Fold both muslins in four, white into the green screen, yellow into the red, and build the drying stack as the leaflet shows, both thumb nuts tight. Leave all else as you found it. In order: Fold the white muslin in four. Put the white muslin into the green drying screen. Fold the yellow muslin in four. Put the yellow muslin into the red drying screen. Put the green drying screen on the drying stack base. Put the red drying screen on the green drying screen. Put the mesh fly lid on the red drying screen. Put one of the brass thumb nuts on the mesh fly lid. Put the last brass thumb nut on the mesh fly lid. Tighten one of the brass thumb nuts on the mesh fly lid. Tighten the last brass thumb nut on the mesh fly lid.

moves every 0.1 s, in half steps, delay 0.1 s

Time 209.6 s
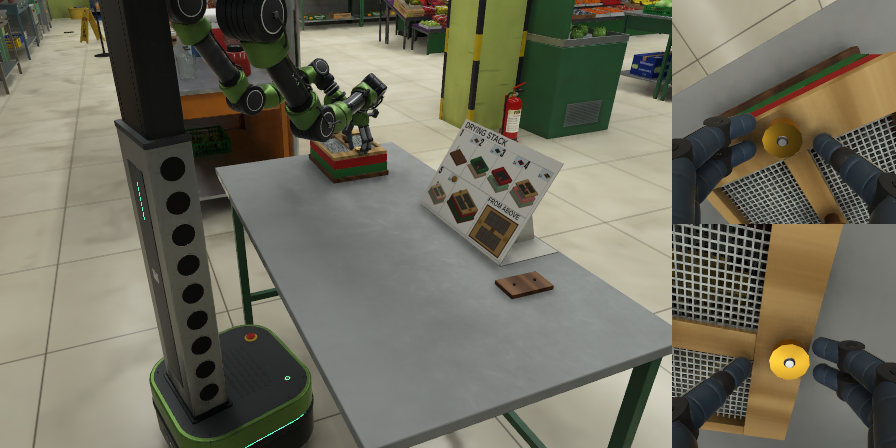C527 R516655695499600500560500420047t500466646i512530647m488530647e481604608 L497655749500600500598500479044t500532645i512470647m488471646e422607689

Rt500503500 Lt500501501
Lm500499501
Lt500500501
Rt500502500
Rt500504500i500497500m500497500 Lt500498500i500503500m500502500
Rt500506500i500494500m500495500 Lt500494500i500505500m500505500
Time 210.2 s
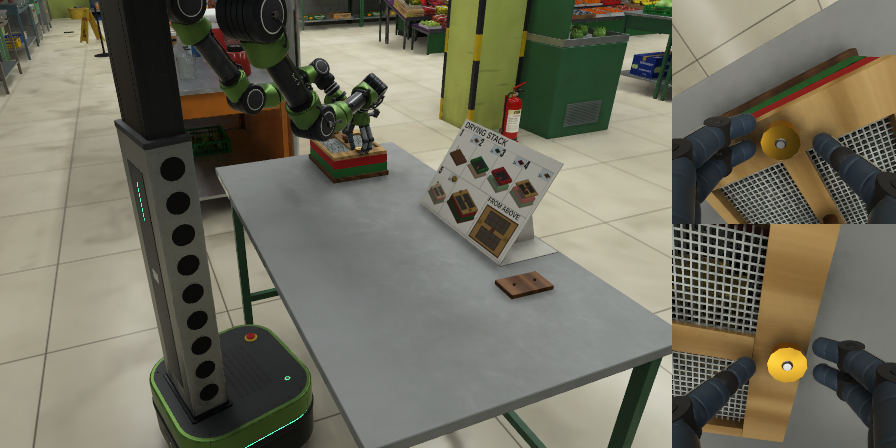C527 R517655695500600500560500420043t500469646i512530647m488530647e481604608 L498654749500600500598500479044t500531646i512470647m488470647e422607690

R501502497500496500500m500495500 L498502501500494500500i500505500
R501502497500466500500t500502500i500498500m500499500 L497504499500466500500t500494500i500505500m500505500
R500502496500428500500t500505499i500497499m500497499 L497504499501430502500t500495499i500504499m500503499
R498502496500396500500t500510497i500493498m500493498 L497504499501400502500t500490497i500509498m500508498
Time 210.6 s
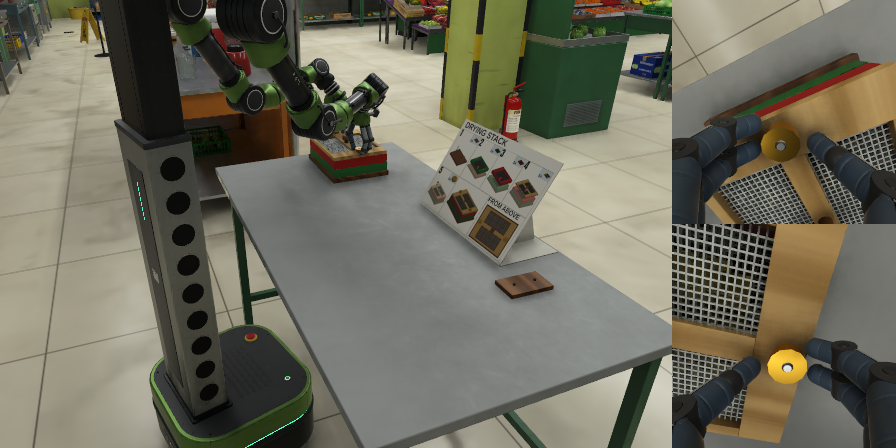C527 R517655695500600500566500425036t500473646i512526647m488526647e481603609 L498654750500600500599500488034t500526646i512475647m488475647e422607689

R497502497500380500500t500506498i500494498m500496499 L499502498503386501500t500485495i500512497m500512497
R496500500501402502500 L500502500502408499500t500486495i500511497m500511497
R500498500500526500500t500503500i500489498m500499500 L500498500500526500500t500488497i500509498m500508498
Rt500504500i500485498m500498500 Lt500489497
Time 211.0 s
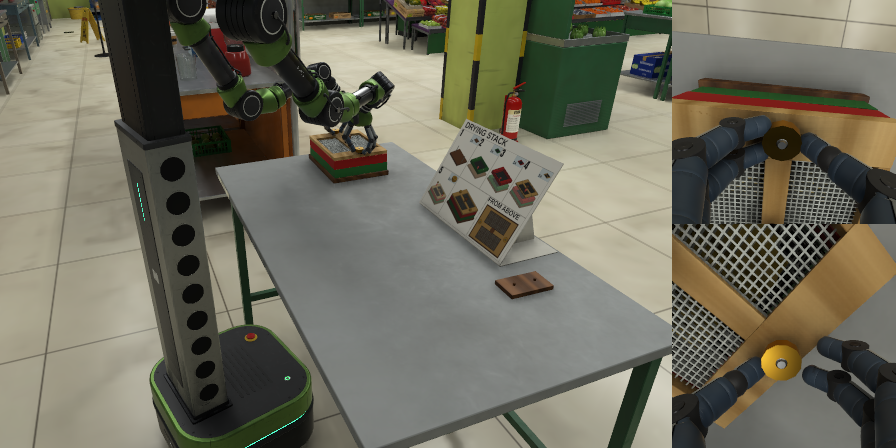C527 R518655693500600499594499465033t500478644i512534648m488521645e486596616 L498655749499600500593501537020t500519643i512482645m488482645e420610684

Lm500507498
Rt500507499i500489498m500497500 Li500509497m500508498
R499500503t500509497i500489497m500496499 Lt500489496
Rt500510497i500489497m500496499
